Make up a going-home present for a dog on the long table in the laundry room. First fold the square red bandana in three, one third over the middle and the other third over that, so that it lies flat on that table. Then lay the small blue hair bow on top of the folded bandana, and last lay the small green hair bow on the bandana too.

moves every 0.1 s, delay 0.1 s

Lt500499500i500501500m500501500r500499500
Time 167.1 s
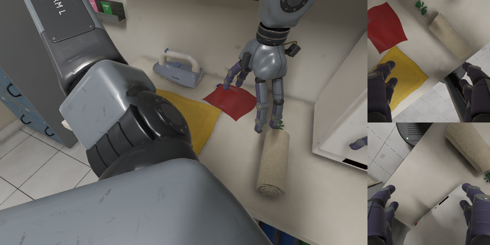C548 R626601301500600500469500595151t522413676i522587676m478587676r478413676e611548195 L547590349500600500531500405151t522588676i522412676m478412676r478588676e442514355 E571549

L500506504500495500500t500491500i500509500m500509500r500491500
L501515511500488500500t500488500i500512500m500512500r500488500
L502520515500484500500t500489500i500511500m500511500r500489500
L503521516500482500500t500493500i500511500m500511500r500489500
L503521516500482500500t500495500i500511500m500511500r500489500
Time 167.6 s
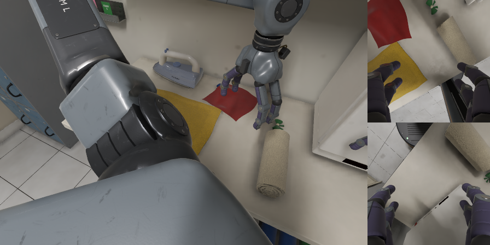C548 R626601301500600500469500595151t522413676i522587676m478587676r478413676e611548195 L548597354500600500549500413129t522574676i522426676m478426676r478574676e443513355 E571549

L502521516500483500500t500495500i500511500m500511500r500489500
L502521516501483500500t500494500i500511500m500511500r500489500
L502520517501482499500t500493500i500511500m500511500r500489500
L502518520500482499500t500492500i500511500m500511500r500489500
L503516522500483500500t500491500i500512500m500512500r500488500
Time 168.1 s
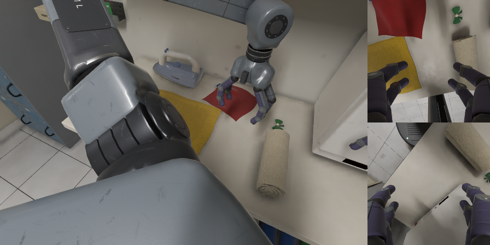C548 R626601301500600500469500595151t522413676i522587676m478587676r478413676e611548195 L549608364500600500576500435102t522564676i522443676m478443676r478557676e447513358 E571549

L503513521501483500500t500491500i500512500m500512500r500488500
L503510518501482500500t500491500i500512500m500512500r500488500
L502507516501482500500t500491500i500512500m500512500r500488500
L502505515501483500500t500490500i500512500m500512500r500488500
L502505516500483499500t500489500i500512500m500512500r500488500
